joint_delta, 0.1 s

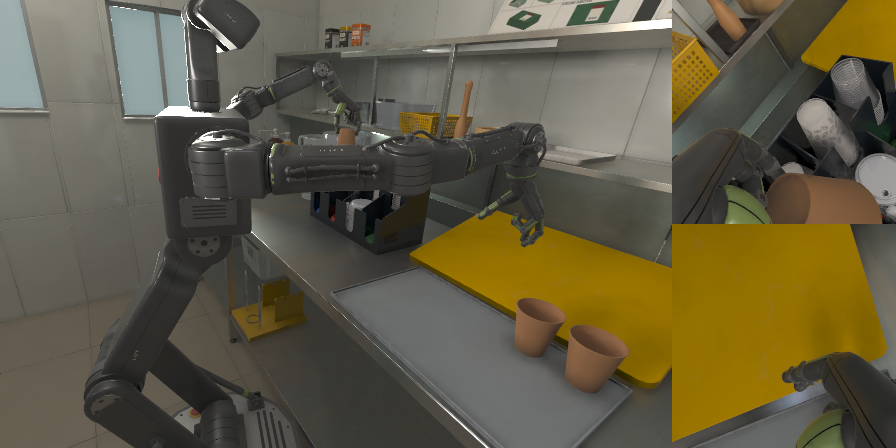R joints 94 21 -80 33 80 -82 50, 681 -240 224, -22 39 -89, 78 -49 -40, 96, tips 15 -12 123, 24 105 124, 6 106 125, -10 40 66, -22 39 60. L joints 118 68 -90 86 97 -82 12, 507 387 368, -6 -8 -99, -98 17 5, 35, tips 15 -12 125, 15 -81 125, 6 -43 70, -10 -41 62, -22 -39 56. Torso joints 464. Base. Camera 23 -849 512, 33 87 -36, 94 -33 6

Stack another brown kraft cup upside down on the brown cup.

R501535445554476544468500t500500500i500500500m500500500r500500500l500500500 L503511498486440510416497t500498500i500502500m500500501r500500500l501500501 T501 B500500500
